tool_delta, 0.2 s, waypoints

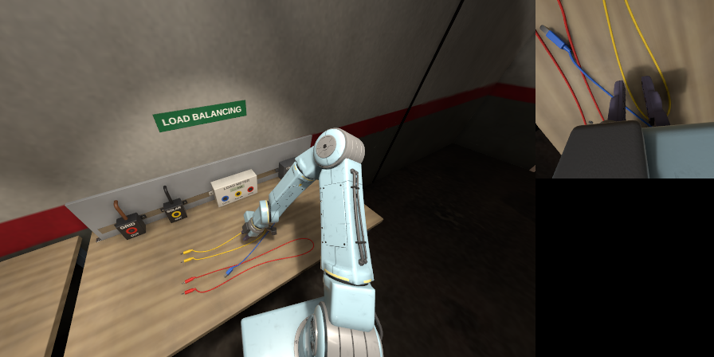R -95 676 426, -51 86 -1, -29 -16 94, 22. Base. Camera 746, 0 64 77, 100 0 0

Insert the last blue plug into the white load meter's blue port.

R534451519523503480500 B500500500
